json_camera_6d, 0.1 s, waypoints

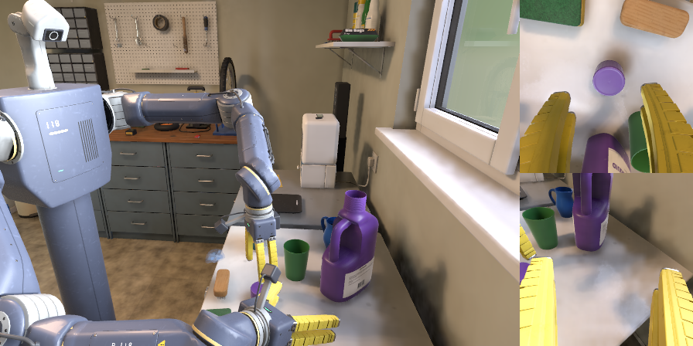R 90 273 655, 65 8 75, 72 24 -65, 110. L 3 240 819, 3 94 33, -32 -30 90, 80. Camera 620, 0 -93 -36
{"right": {"position": [0.090, 0.273, 0.655], "rotation": [0.237, -0.966, -0.099, 0.719, 0.243, -0.651], "gripper": 0.110}, "left": {"position": [0.003, 0.240, 0.819], "rotation": [-0.947, 0.136, -0.291, -0.320, -0.303, 0.898], "gripper": 0.080}}

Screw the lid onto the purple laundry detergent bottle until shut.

{"right": {"position": [0.113, 0.293, 0.671], "rotation": [0.237, -0.966, -0.106, 0.712, 0.247, -0.657], "gripper": 0.110}, "left": {"position": [0.006, 0.267, 0.830], "rotation": [-0.950, 0.110, -0.292, -0.312, -0.338, 0.888], "gripper": 0.080}}
